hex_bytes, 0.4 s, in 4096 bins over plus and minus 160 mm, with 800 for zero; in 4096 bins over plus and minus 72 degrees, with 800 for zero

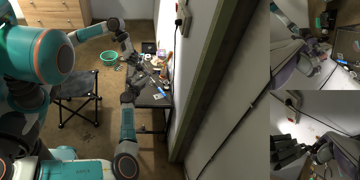R 23 597 736, -23 -6 97, 97 7 24, 13, tips 15 33 122, 23 61 123, 6 61 123, -8 28 64, -17 31 56. L 21 559 743, 76 65 3, 20 -28 94, 17, tips 15 -23 121, 15 -74 123, 7 -35 86, -9 -31 78, -18 -32 69. Camera 1223, 0 72 70, 100 0 0

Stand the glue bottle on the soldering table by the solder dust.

800800800800800800FE88008008008008008008008008008008008008008008008337F38157466E1671D29800800800800800800800800800800800800800800800
